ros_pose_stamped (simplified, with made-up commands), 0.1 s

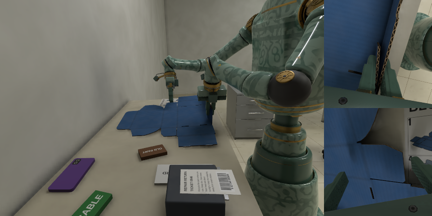R 544 -165 61, 1 37 -93, -3 -93 -37, 100. L 379 77 63, 0 -29 -96, -100 4 -1, 9. Base. Camera 549 874 349, 5 -95 -30, -100 -2 -7
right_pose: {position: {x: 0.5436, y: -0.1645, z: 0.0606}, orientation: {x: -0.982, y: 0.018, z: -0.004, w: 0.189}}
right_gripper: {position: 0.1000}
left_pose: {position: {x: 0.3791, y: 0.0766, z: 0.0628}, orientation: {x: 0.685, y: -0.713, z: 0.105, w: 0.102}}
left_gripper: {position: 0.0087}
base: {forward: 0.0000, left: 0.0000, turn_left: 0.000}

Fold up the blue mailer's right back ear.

right_pose: {position: {x: 0.5445, y: -0.1467, z: 0.0601}, orientation: {x: -0.982, y: 0.018, z: -0.003, w: 0.189}}
left_pose: {position: {x: 0.3798, y: 0.0804, z: 0.0712}, orientation: {x: 0.683, y: -0.710, z: 0.123, w: 0.122}}
left_gripper: {position: 0.0041}
base: {forward: 0.0002, left: 0.0000, turn_left: 0.000}
